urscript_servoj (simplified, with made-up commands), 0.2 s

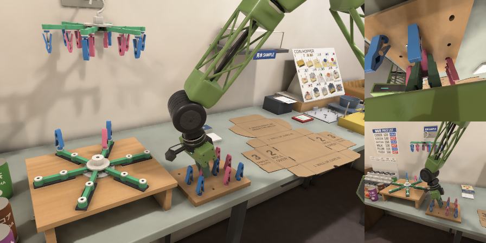R joints -6 38 111 -15 50 -21, 726 19 28, -29 -23 -93, 62 -78 0, 12. Torso joints 553. Base. Camera 751 712 497, 8 -92 -40, -99 -11 7
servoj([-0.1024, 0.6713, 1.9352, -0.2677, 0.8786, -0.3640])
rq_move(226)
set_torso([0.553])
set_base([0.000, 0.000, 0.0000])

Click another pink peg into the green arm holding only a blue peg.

servoj([-0.1030, 0.6575, 1.9299, -0.2673, 0.8956, -0.3755])
rq_move(255)
set_base([0.000, 0.000, -0.0002])
